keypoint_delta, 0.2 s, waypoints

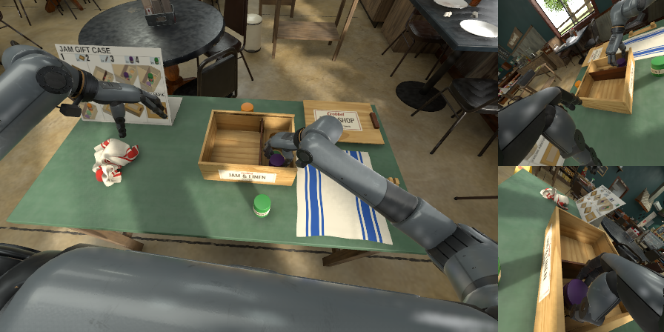R 99 576 390, 0 100 0, -78 0 63, 45, tips 16 15 124, 26 77 124, 6 76 124, -14 43 56. L -298 405 396, 0 100 0, -74 0 -67, 96, tips 17 13 122, 29 -106 123, 6 -107 125, -18 -107 121. Base. Head 8 58. Camera 666, 0 85 53, 100 0 0

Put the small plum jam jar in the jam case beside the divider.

R501504500488500510511500491t504534491i499482496m500484495r500500500 L500500500 B500500500 E500500
